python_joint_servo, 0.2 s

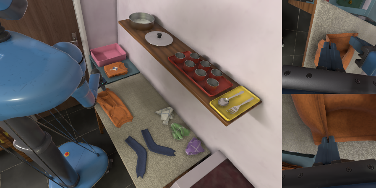R joints -16 15 75 -11 -83 -36, 550 -122 37, 18 -15 -97, -78 58 -23, 3. L joints -34 -4 99 2 -62 -93, 451 -41 68, 44 -32 -84, 67 -51 54, 3. Torso joints 765. Base. Camera -389 -605 1147, 66 9 -75, 22 -97 7
right.servo_j([-0.286, 0.263, 1.317, -0.195, -1.446, -0.631])
right.gripper.move(0.003)
left.servo_j([-0.592, -0.073, 1.732, 0.027, -1.088, -1.627])
left.gripper.move(0.003)
torso.move(0.765)
base.move(0.000, 0.000, 0.000)

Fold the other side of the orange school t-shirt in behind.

right.servo_j([-0.306, 0.246, 1.317, -0.221, -1.413, -0.603])
right.gripper.move(0.007)
left.servo_j([-0.593, -0.079, 1.734, 0.026, -1.067, -1.627])
left.gripper.move(0.005)
